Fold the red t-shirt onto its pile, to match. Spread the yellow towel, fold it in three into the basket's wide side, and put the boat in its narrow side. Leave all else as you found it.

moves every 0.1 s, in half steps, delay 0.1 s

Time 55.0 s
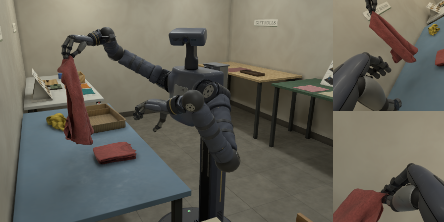C517 R391539568451576458442436450000t515539625i522552626m505552627r488547622l472549609e424547677 L479594509455585527573553456060t515491624i521416626m504415625r488415621l474417611e554631503

hold
hold
hold
hold
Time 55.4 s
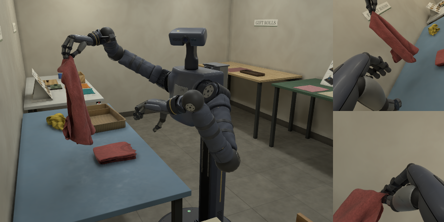C517 R391539568451576458442436450000t515539625i522552626m505552627r488547622l472549609e424547677 L479594508455585527573553456060t515491624i521416626m504415625r488415621l474417611e554631503

hold
hold
hold
hold
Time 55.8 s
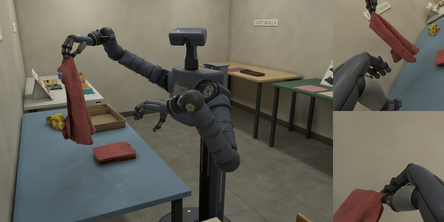C517 R391539568451576458442436450000t515539625i522552626m505552627r488547622l472549609e424547677 L479594508455585527573553456060t515491624i521416626m504415625r488415621l474417611e554631503

hold
hold
hold
hold
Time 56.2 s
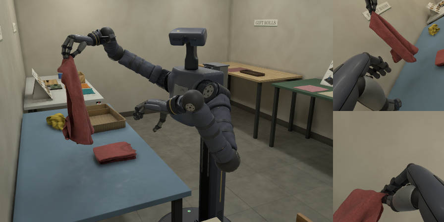C517 R391539568451576458442436450000t515539625i522552626m505552627r488547622l472549609e424547677 L479594508455585527573553456060t515491624i521416626m504415625r488415621l474417611e554631503

hold
hold
hold
hold
hold
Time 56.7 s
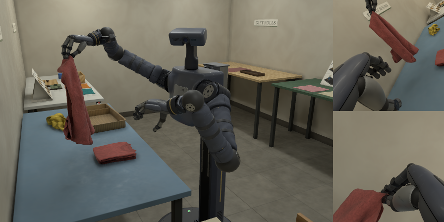C517 R391539568451576458442436450000t515539625i522552626m505552627r488547622l472549609e424547677 L479594508455585527573553456060t515491624i521416626m504415625r488415621l474417611e554631503

hold
hold
hold
hold
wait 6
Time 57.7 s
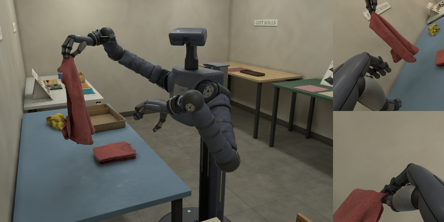C517 R391539568451576458442436450000t515539625i522552626m505552627r488547622l472549609e424547677 L479594509455585527573553456060t515491624i521416626m504415625r488415621l474417611e554631503

hold
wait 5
R497518481499494501500 L502500496499498496500
R490538463497488503500 L502500493497494494500
R487548453497486503500 L499498490496494493500
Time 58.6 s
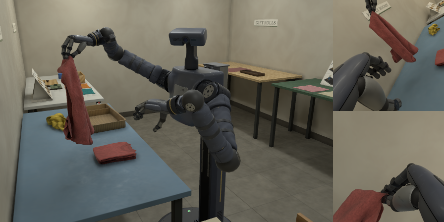C517 R390541566452576456444435449000t515539625i522552626m505552627r488547622l472549609e422549676 L479594508456586526575551457060t515491624i521416626m504415625r488415621l474417611e555630503

R487546453497486503500 L499498490496494493500
R487546455496486501500 L502498490496494493500
R488546457494484503500 L503500492498494491500
R489544456496484504500 L502500490498494491500
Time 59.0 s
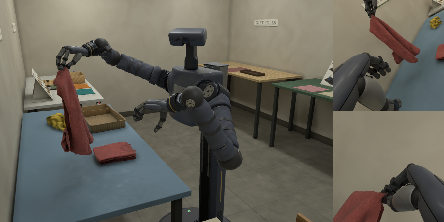C517 R387552555456574449451433445000t515539625i522552626m505552627r488547622l472549609e419556671 L479594506460589522579545459060t515491624i521416626m504415625r488415621l474417611e556627501

R488544457497486503500 L502498490496494493500
R488544457497486503500 L502498490496494493500
R489546456497486503500 L500500492496494493500
R489546456494486503500 L500500492496494493500
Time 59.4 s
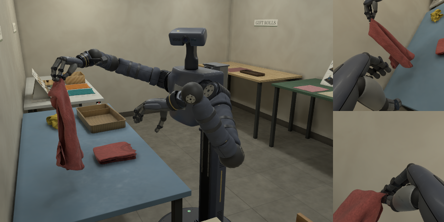C517 R385562545460572443459430441000t515539625i522552626m505552627r488547622l472549609e417563665 L480594503465592517584539462060t515491624i521416626m504415625r488415621l474417611e557623499

R488544457494486503500 L502498490496494493500
R489534467497484503500 L502498490496494493500
R493526477500482500500 L502500490496492493500
R494522481500482500500 L502500493498494491500
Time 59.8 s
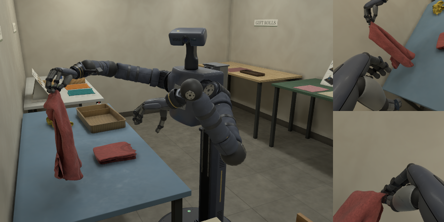C517 R383571536466570437468428438000t515539625i522552626m505552627r488547622l472549609e416567660 L480594501469594513588533465060t515491624i521416626m504415625r488415621l474417611e558620498

R492520483500484500500 L502498493498494491500
R492522483500484500500 L500498492496494493500
R497524479500482500500e517456480 L501500489497494494500
R502522479500484497500e531422469 L500500492497494494500
